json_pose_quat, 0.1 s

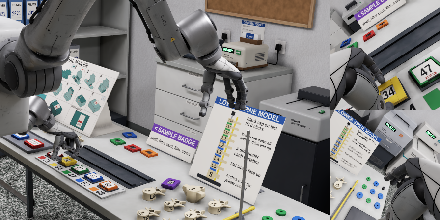R 488 -426 400, 0 0 -100, 100 0 0, 104, tips 9 -10 133, 25 112 135, 7 113 135, -11 113 131. L 457 275 26, 1 -10 -99, -100 0 -1, 25, tips 15 -21 123, 17 -75 124, 7 -48 68, -11 -47 60. Base. Camera -470 -1332 782, 62 73 -29, 77 -64 5
{"right": {"position": [0.488, -0.426, 0.400], "rotation": [0.002, -0.707, -0.707, 0.000], "gripper": 0.104, "thumb": [0.009, -0.010, 0.133], "index": [0.025, 0.112, 0.135], "middle": [0.007, 0.113, 0.135], "ring": [-0.011, 0.113, 0.131]}, "left": {"position": [0.457, 0.275, 0.026], "rotation": [0.034, 0.706, -0.706, 0.040], "gripper": 0.025, "thumb": [0.015, -0.021, 0.123], "index": [0.017, -0.075, 0.124], "middle": [0.007, -0.048, 0.068], "ring": [-0.011, -0.047, 0.060]}, "base": [0.000, 0.000, 0.000]}

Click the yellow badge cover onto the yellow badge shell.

{"right": {"position": [0.487, -0.426, 0.401]}, "left": {"position": [0.457, 0.276, 0.033], "rotation": [0.033, 0.706, -0.706, 0.040], "gripper": 0.010, "thumb": [0.016, -0.036, 0.119], "index": [0.019, -0.061, 0.119], "middle": [0.007, -0.049, 0.069]}}
